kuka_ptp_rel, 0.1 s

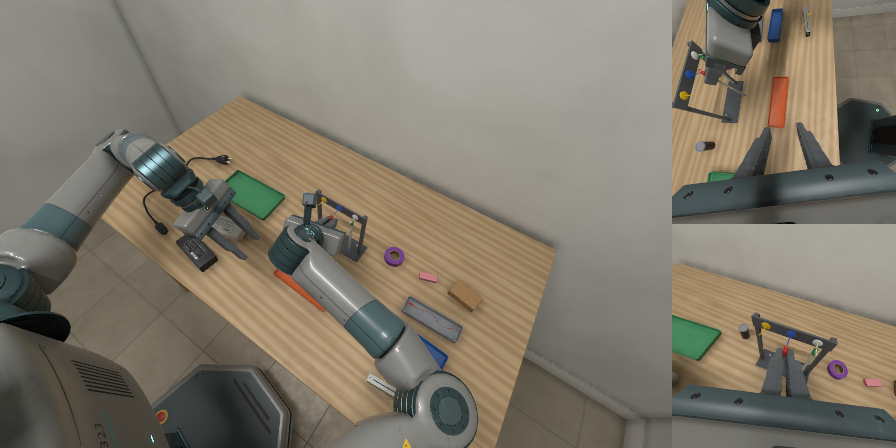R joints 83 19 -79 115 -137 83 69, 661 67 176, 67 32 -67, 42 -91 -1, 7. L joints 73 49 -50 140 -90 93 18, 460 149 189, 24 -38 -89, -92 -38 -8, 46. Torso joints 620. Camera 355 -253 827, 40 39 -83, 72 -69 2

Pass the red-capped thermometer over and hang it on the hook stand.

R: PTP_REL {A1 -0.07, A2 -0.09, A3 -0.02, A4 -0.46, A5 -0.06, A6 -0.28, A7 -0.25}
R: GRIP(0.0)
